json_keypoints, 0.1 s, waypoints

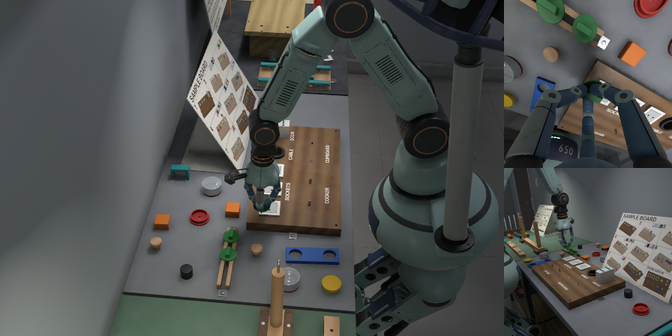R 357 52 855, 1 1 -100, -1 -100 -1, 8, tips 0 -10 146, 10 6 146, -12 7 146. Base. Camera 263 1241 1982, 8 -76 -64, -99 -10 0
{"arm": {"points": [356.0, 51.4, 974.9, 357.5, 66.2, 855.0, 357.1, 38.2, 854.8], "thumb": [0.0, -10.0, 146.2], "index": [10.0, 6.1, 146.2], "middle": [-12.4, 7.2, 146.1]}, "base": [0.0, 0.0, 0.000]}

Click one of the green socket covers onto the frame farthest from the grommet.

{"arm": {"points": [337.5, 4.2, 956.9, 338.2, 14.0, 836.8, 337.9, -6.0, 836.9], "thumb": [0.0, 5.4, 137.8], "index": [-8.8, -5.7, 133.0], "middle": [6.6, -4.7, 133.8]}, "base": [0.4, -0.1, 0.001]}
